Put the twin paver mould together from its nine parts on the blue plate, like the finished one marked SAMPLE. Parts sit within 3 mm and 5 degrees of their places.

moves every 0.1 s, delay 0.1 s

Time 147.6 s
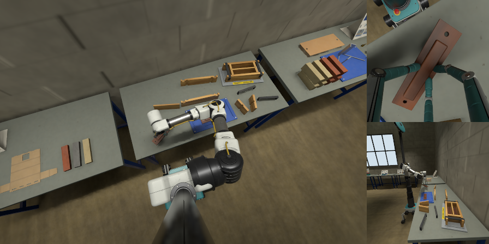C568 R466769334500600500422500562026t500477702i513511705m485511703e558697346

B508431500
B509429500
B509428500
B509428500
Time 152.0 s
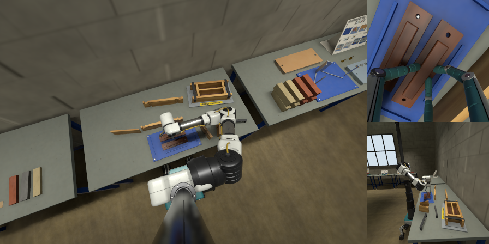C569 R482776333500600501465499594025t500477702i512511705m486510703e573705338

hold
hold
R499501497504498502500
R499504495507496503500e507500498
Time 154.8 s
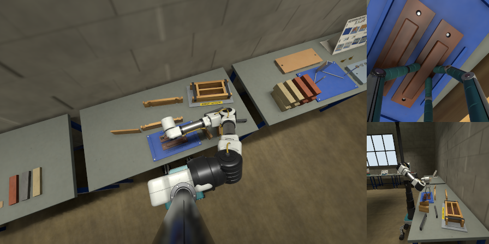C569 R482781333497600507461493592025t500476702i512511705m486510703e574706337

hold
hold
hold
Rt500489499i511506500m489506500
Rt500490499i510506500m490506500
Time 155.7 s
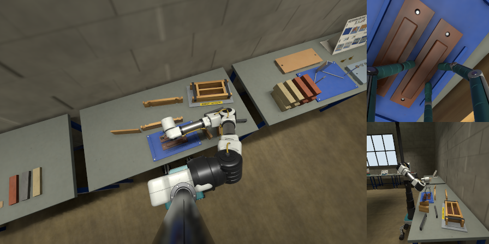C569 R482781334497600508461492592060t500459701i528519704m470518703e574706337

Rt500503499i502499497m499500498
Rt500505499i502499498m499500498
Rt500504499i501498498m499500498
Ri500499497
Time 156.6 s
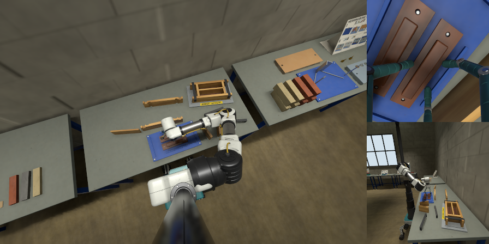C569 R482781334497600507461492592063t500462699i533519699m467519700e574706337

R499472500
R498456511498501504500
R497450525495502509500
R496457542493504514500
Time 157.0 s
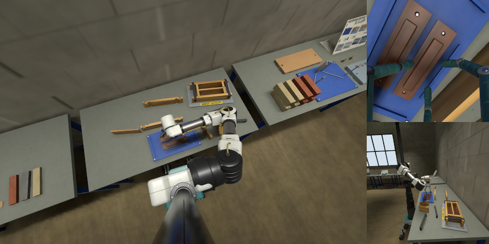C569 R481771336494600506462492592062t500463699i533519699m467519700e576702339

R495469555491505519500e538475500
R494480563490505522500
R493486567490505524500
R493489569491505524500
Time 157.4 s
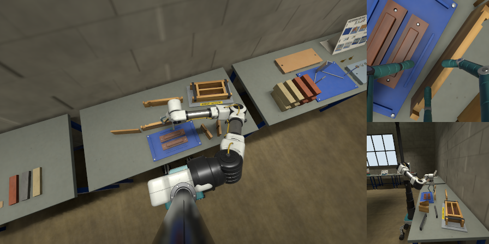C569 R478763354473596496468495595062t500463699i533519699m467519700e587695339

R493490569491506525500
R493491568492506525500
R493492568492506525500
R493492567493506525500
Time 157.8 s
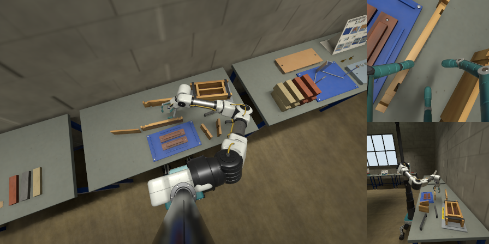C569 R474759375449585489475497597062t500463699i533519699m467519700e591695337

R492493567493506525500
R492493566494507525500
R492495564494506525500
R493501555496506522500
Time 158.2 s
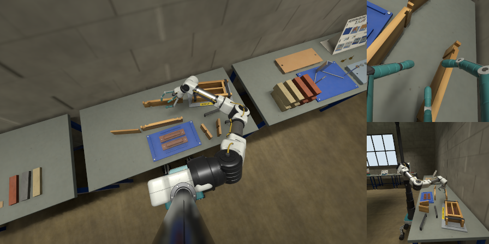C569 R470756396427567487481499598062t500463699i533519699m467519700e585698338

R494508543497504517500e467511506
R496509526498503511500e476507505
hold
hold
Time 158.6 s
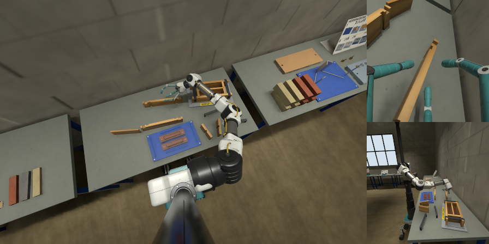C569 R469758407417554487485500599062t500463699i533519699m467519700e577701339

hold
hold
hold
R493506497t500502500i497499500m503498499
R487513496t500505500i496498500m505497499
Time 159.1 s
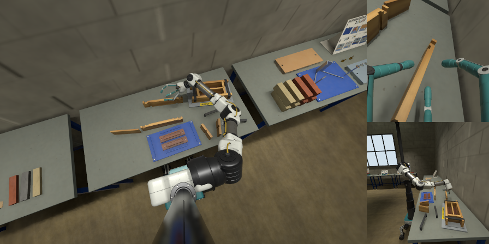C569 R468758408417554488485500599062t500463699i533518699m467519700e576701339

R482522495i496498500
R483528496501501499500i495497499m504498499
R488533496t500511497i485491496m515492496
R493535497t500503500i497498500m503498500
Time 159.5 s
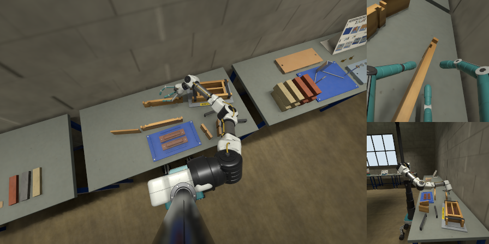C569 R464765407417554488486500599049t500468699i527515699m473515698e571704339

R497532498t500498501i504502501m496502502
R498527499500500500500
R499517499
R499508498
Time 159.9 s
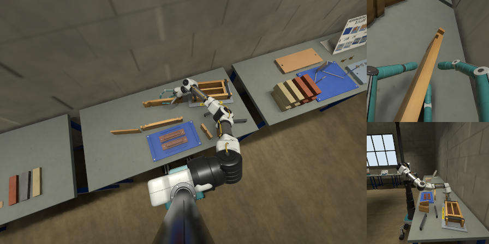C569 R463775407417554488486500599049t500469699i527515699m473515699e565707338

R500502498
hold
hold
hold
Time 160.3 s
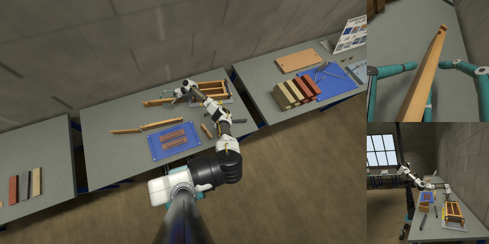C569 R463777407417555488486500599049t500469699i527515699m473516700e565707338

hold
hold
hold
R499497498
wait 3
Rt500510500i491495501m510494500
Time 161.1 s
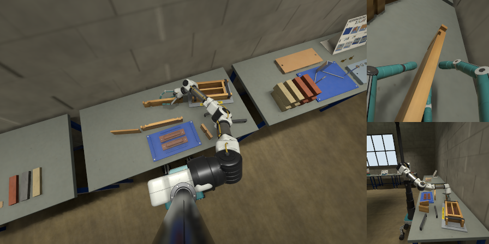C569 R463777407417555488486500599049t500469699i527515699m473516700e565707338

Rt500508502i494497503m507496502
Rt500508502i493496502m508496502
Rt500510500i491495500m509495500
Rt500512499i489494499m511494499
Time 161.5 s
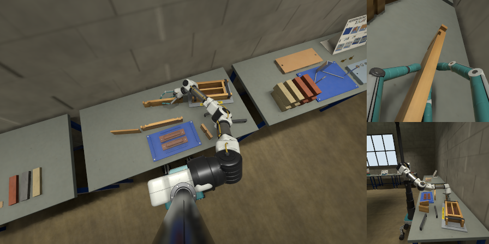C569 R463777407417555488486500599027t500480701i518510701m483510701e565707338

Rt500514497i489493498m511493498
Rt500515496i489491497m511490497
Rt500518495i493491498m507490498
Rt500518494i497492499m503491499
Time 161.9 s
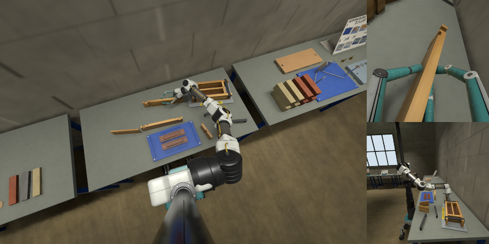C569 R463777407417555488486500599017t500482702i510510701m491509701e565707338

Ri501493500m500491499
Rt500518494i502492500m500491499
hold
hold
R501489495
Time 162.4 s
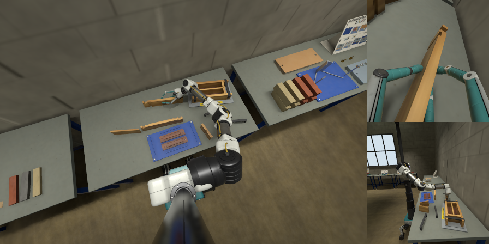C569 R463777407417555488486500599018t500483701i511511702m490510702e565707338

R503479488501499500500
R507469473503498500500e542495492
R511465457504496500500e556494486
R515466444505495501500e562493481
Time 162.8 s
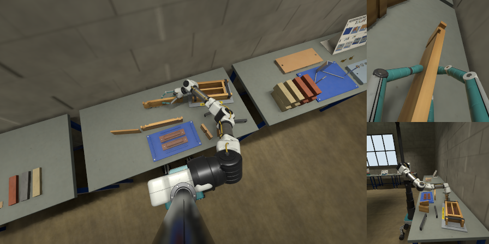C569 R464771402417555488485498599019t500483701i510511702m489511702e576707335

R517468437505494501500
R517468435505494501500
R517469434505494501500
R516469434505494501500
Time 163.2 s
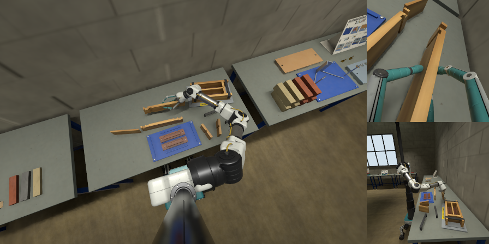C569 R469762384418556487480492598019t500483701i510511702m489511702e595704328

R516469435505494501500
R516469435505494501500
R517470435505494502500
R517470435505494502500e541474477
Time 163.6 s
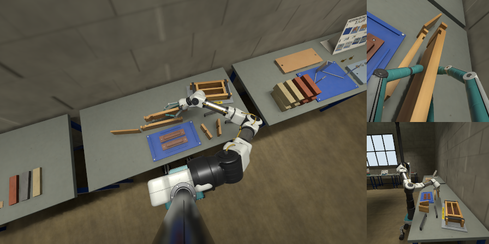C569 R475753364418556486474486596019t500483701i510511702m489511702e610699320

R516473436505494502500
R515490442504494501500
R512510451504495501500
R508534467
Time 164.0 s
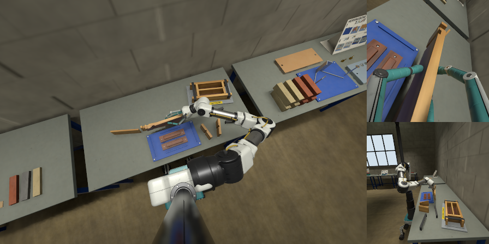C569 R480747345418556484469480593019t500483701i510511702m489511702e620692314

R503549482
R501551492
R499544497
R500529497
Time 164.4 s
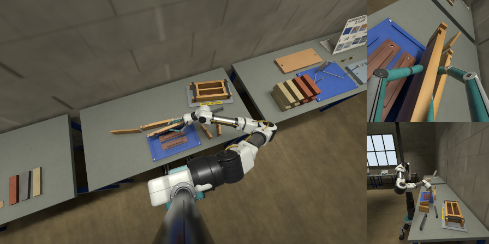C569 R481761339418555483467479592019t500483701i510511702m489511702e618698310

hold
hold
R499500499
hold
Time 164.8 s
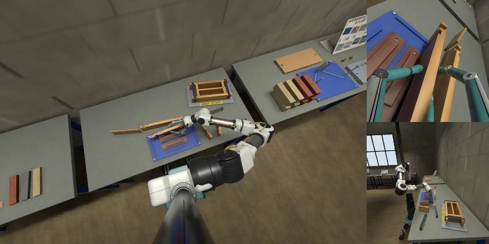C569 R481767339418555483467479592019t500483701i510511702m489511702e618699310

hold
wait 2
R498504498504503500500
R497508496508505500500
R498508495508505500500
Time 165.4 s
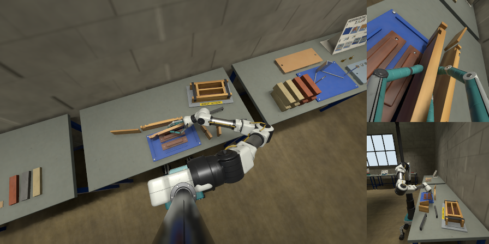C569 R481768340418556486468477592019t500483701i510511702m489511702e618700309

hold
hold
hold
hold
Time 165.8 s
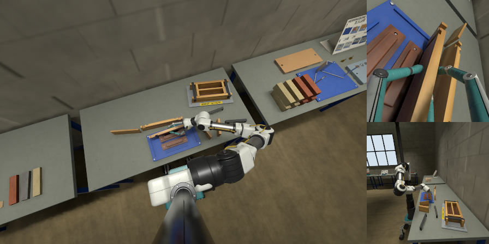C569 R481770340418556492471472592019t500483701i510511702m489511702e619701307

hold
R499501498
R498503498
R498505498
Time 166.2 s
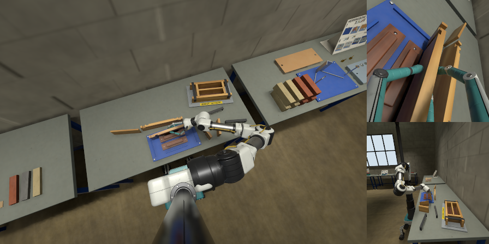C569 R481770339418556492472472592019t500483701i510511702m489511702e619701307

R498504497
R499502496
R498500495
R498499495499500500500
